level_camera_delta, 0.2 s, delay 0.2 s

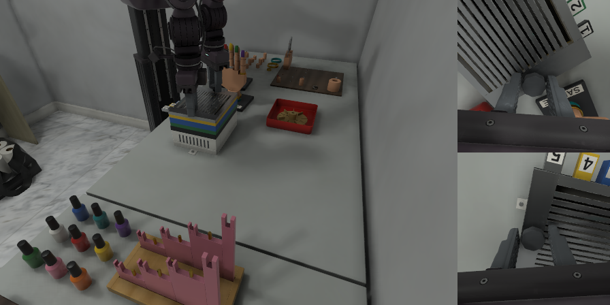R -104 355 661, 0 100 0, 6 0 100, 36. L -46 353 812, 0 100 0, -53 0 85, 32. Base. Camera 495, 0 61 79, 100 0 0

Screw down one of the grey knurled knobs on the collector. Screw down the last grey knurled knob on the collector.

R500500500500511500464 L500500500500511500468 B500500500
